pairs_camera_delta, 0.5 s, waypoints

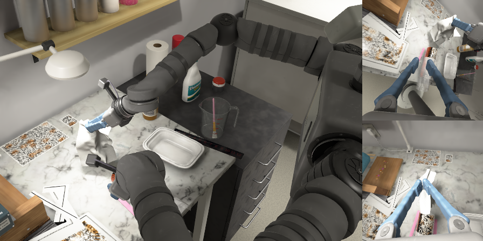R -287 18 1151, -72 33 61, 34 -60 73, 1. L -168 163 951, -35 23 91, 47 -79 38, 22. Camera 1047, 6 -76 -65

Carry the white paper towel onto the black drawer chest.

R: position x=-5 y=+26 z=-23 rotation rx=-0.5 ry=+6.6 rz=+5.7 grip=-1 | L: position x=-18 y=+12 z=-13 rotation rx=+9.0 ry=-4.0 rz=-21.8
